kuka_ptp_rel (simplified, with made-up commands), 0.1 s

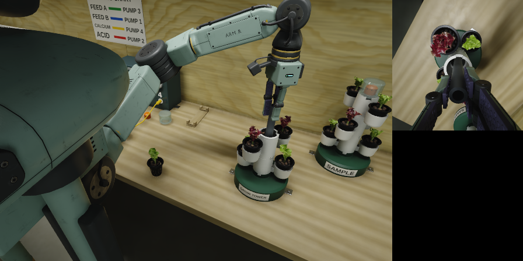R joints -1 110 69 87 -111 -111 -29, 572 -361 270, 0 0 -100, 90 43 0, 19. Torso joints 600. Base. Camera -35 -355 606, 77 28 -57, 33 -94 -1

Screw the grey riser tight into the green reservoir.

PTP_REL {A1 0.24, A2 -0.36, A3 -0.45, A4 -0.14, A5 0.42, A6 -0.54, A7 11.47}
GRIP(15.0)
SET_torso({t1 -1.1})
